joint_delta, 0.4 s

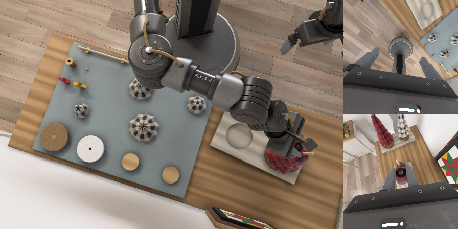R joints 100 13 -87 72 -54 0 -79, 707 24 357, 44 55 -71, 77 -63 -1, 28. L joints 153 5 -138 112 -31 46 -166, 446 100 409, 0 0 -100, 0 -100 0, 110. Torso joints 813. Base. Camera 667 -325 1182, -15 4 -99, 23 97 0

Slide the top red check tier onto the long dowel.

R483381469318542541445494 L499497502498500501502500 B500500500
